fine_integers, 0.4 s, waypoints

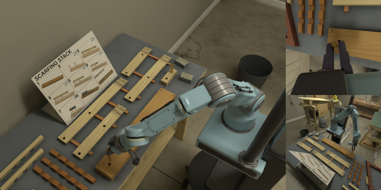R 438 544 145, 53 29 -80, 29 -95 -14, 10. Base. Camera 27 914 1167, 35 -53 -77, -83 -55 0
43793,54432,14520,-27579,-3543,-8718,1044,0,0,0

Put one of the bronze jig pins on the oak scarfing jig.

43500,55278,13295,-27154,-5950,-10401,0,4,-2,0
